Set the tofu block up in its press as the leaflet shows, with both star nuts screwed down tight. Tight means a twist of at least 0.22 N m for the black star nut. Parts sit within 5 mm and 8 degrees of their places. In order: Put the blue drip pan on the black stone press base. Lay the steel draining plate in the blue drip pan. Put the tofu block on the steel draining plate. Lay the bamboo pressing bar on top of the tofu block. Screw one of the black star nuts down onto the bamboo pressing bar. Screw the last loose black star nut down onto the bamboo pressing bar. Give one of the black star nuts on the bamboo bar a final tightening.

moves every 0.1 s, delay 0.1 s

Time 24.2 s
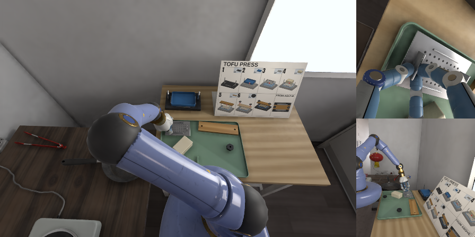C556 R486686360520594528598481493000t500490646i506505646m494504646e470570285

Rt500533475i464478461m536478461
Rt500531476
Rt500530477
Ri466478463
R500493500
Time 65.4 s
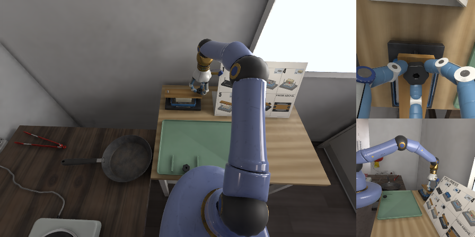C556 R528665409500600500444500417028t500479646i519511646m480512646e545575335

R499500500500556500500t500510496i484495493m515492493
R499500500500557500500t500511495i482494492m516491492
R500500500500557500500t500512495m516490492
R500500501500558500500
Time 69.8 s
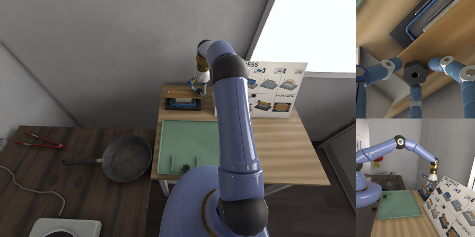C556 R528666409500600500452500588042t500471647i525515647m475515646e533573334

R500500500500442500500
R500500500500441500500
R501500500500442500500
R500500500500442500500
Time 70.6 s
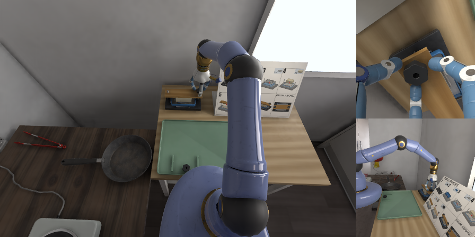C556 R528666409500600500417500444042t500471647i525515647m475515647e542574335

R500501500500446500500
R500501500500467500500
R500500500500489500500
hold
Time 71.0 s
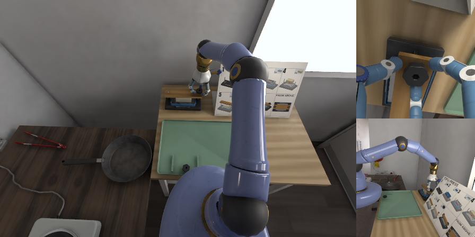C556 R528666409500600500467500406042t500471647i525515647m475515647e546576335

hold
R500498500500504501500t500503500i497498500m502498500
R500497500500509501500t500505500i496497500m504497500
R501498500500517500500t500505500i496497500
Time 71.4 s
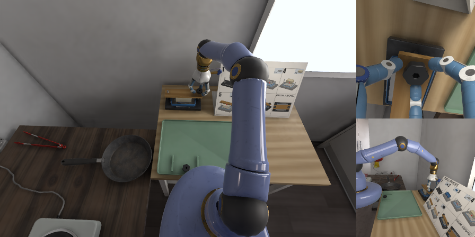C556 R528666409500600500463500407039t500472647i524514647m476514647e546576335

R500500500500526500500t500505500i495497500m504498500
R500500500500539500500t500505500i495497500m504498500
R500500500500551500500t500505500i499500500m504498500
R500500500500556500500t500502499i496498498m503498499
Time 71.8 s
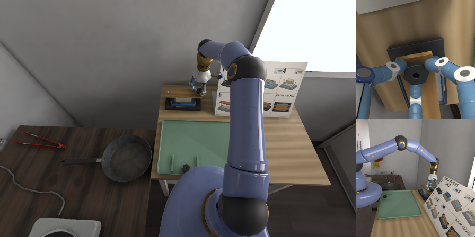C556 R528666409499600500424500435030t500478647i521511648m480512647e544575335

R500500500499556500500t500506497i489495495m508494496
R500500500499556500500t500511494i482492491m514490492
R500499500500557499500t500513494i481491491m516489491
R500499500500557499500m515490492
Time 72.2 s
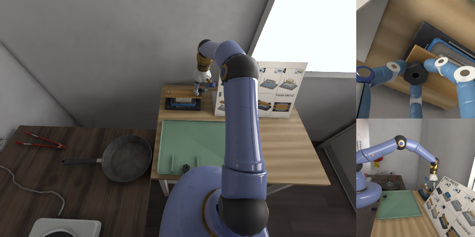C556 R528666409499600500401499515028t500479646i520510647m481511646e539574334

R500499500500557500500
R500499500500557500500
R500499500500557500500i482492491
R500499500500556500500
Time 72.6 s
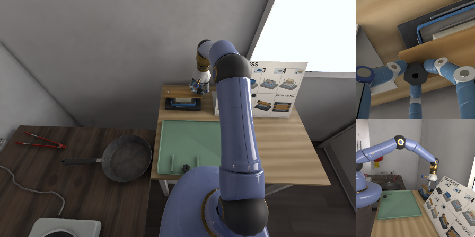C556 R528666409500600500447500585027t500479646i519510646m481511646e533573334

R501499500500557500500
R501499500500556500500
R501499500500556500500
R500499500500556500500
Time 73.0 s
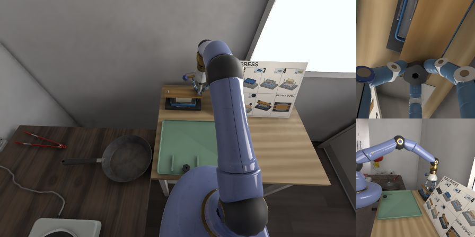C556 R528666409500600500531500595027t500478646i519510646m481511646e529573333

R500499500500556500500
R501499500500557500500
R501499500500556500500
R501499500500557500500
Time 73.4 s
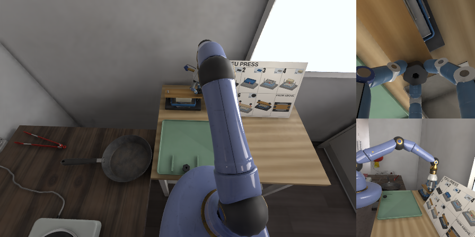C556 R528666409499600500592501539027t500478646i519510646m481511646e524574333

R501499500500557500500
R501499499500556500500
R500498499500556499500e484505499
R500498500499556500500
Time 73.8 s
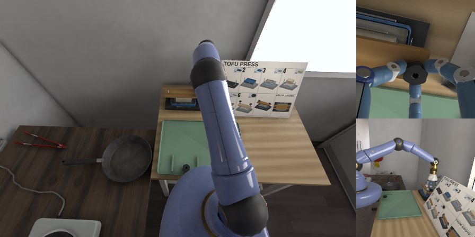C556 R528666409499600500589501455027t500478646i519510646m481510646e519576333

R500499500500552500500
R501498499500533500500
Ri484491492m517491492
Rt500511495i486493493m514493493
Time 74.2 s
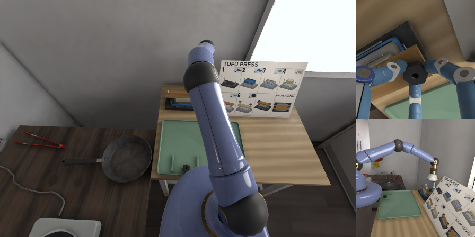C556 R528667409499600500547500412027t500478646i519510646m480510646e514578333

Rt500509497i489494495m512494495
Rt500507497i491495496m510495496
R500499500500495500500t500503499i497498499m503498499
R500499500500487500500t500500499i500501500m499500500
R500499499500470500500t500499500i501500500m499501500
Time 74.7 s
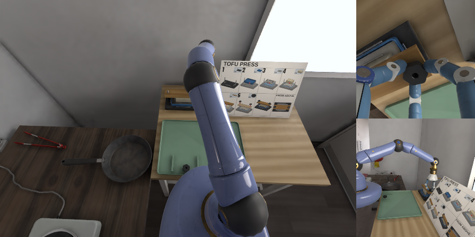C556 R528666409499600500553500415029t500477646i519511647m479510647e515578333

R500499499500453500500t500498500i502500500
R500500500500444500500t500498500i502500500m499502500
R500500500501443500500t500496499i505502499m497503499
R500500500501443500500t500496500m496503500
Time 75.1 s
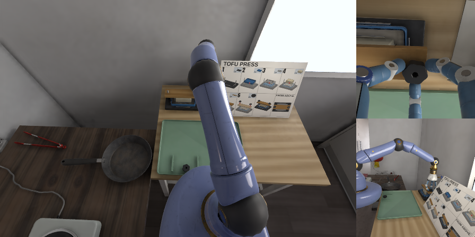C556 R528666409500600500592500460033t500475647i521512647m478511647e518577333

R500499500500443500500i503502500m497502500
R501500500500443500500
R500500500500444500500
R500500500500443500500
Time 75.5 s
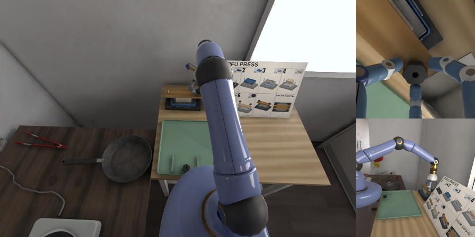C556 R528667409500600500585500553041t500471646i525514647m475514646e524574333

R500500500500444500500
R500500500500443500500
R500499500499443500500
R500500500499444500500
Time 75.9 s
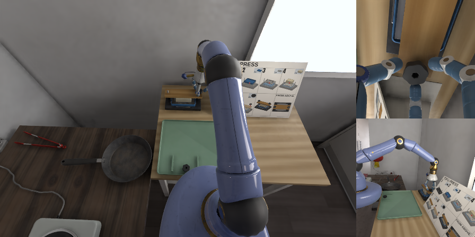C556 R528666409500600501525499597041t500471646i525514647m475514646e528573333

R500500500500444500500
R500500499500444501500
R500500499500444501500e509501501
R500500500500443500500
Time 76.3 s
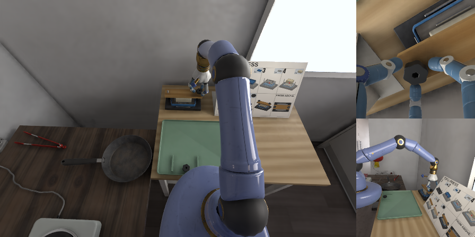C556 R528666409499600500434500575041t500471646i525514647m475514646e534573334

R500500500500443500500
R500500500500444500500
R500500500500443500500
R500500500500443500500
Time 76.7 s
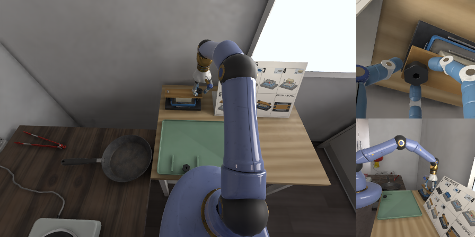C556 R528666409500600500400500510041t500471646i525514647m475514646e538574334

R500500500500443500500
R500500500500444501500
R500500500500443501500
R500500500501443500500
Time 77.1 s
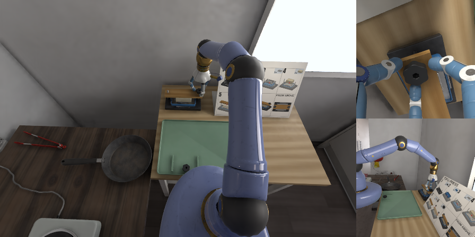C556 R528666409500600500428499430041t500471646i525514647m475514646e543575335

R500500500501447500500
R500500499500467500500
hold
hold
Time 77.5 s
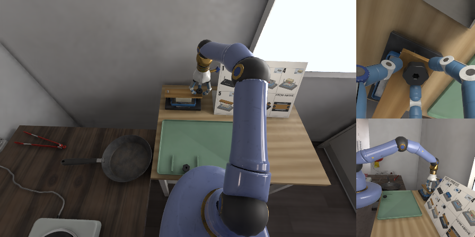C556 R528666409500600500492500400041t500471646i525514647m475514646e547576335

hold
R500499500500504501500t500505500i495498500m504498500
R500498501500509501500
R500498501500517500500t500505500i495497500m504498500
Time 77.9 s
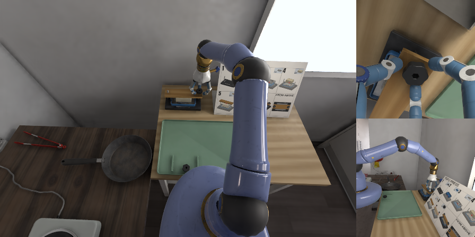C556 R528666409499600500489500401037t500474647i523513647m476513647e547576335

R500499500500526499500t500505500i495497500m504498500
R500500499500538500500t500505500i499500500m504498500
R500500500500549500500t500499500m502499500
R500500500500554500500t500505498i493496497m506496497
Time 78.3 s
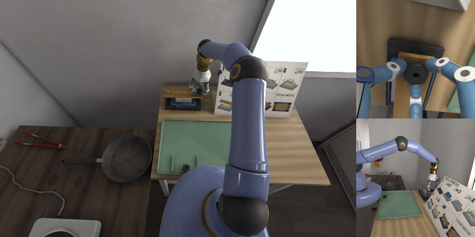C556 R528666409499600500445500417030t500478647i521512647m480512647e544575335

R500500500500555500500t500510495i486492493m511492494
R500499500500555500500t500514494i481490491m515489492
R500499500499555500500m515490492
R500499500499555500500
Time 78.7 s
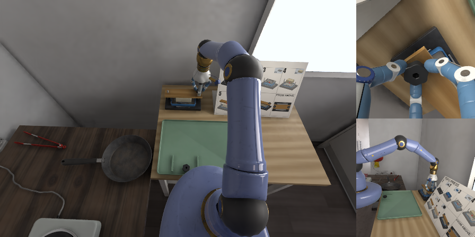C556 R528666409499600500403500475028t500478646i520511646m481511646e540574334

R500499500500555500500
R500499500500555500500
R500499500500555500500
R500499500500555500500
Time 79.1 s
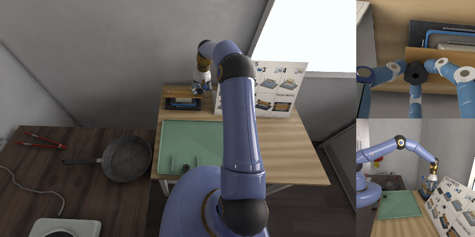C556 R528666409499600500417499555028t500478646i519511646m481511646e536573334

R500499500500555500500
R500499500499555500500
R500499500499554500500
R500499500500555500500
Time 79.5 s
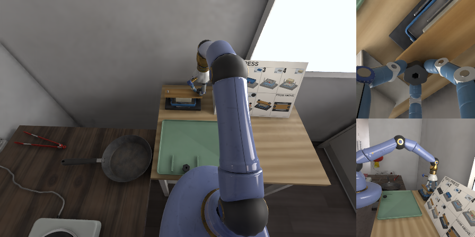C556 R528666409499600500496500600028t500478646i519511647m481511646e529573334

R500499500500555500500i484490491
R501499500500554500500
R500499500500555499500
R500499500500555499500
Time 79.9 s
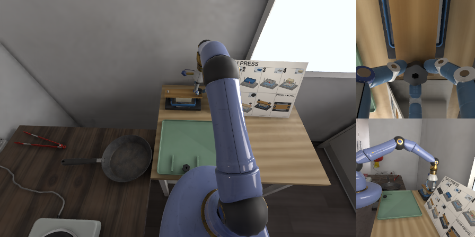C556 R528666409499600500571500570028t500478646i519510646m481511646e524574333

R500498500500554500500
R500499500500555500500
R500499500500555500500
R500498500500555500500
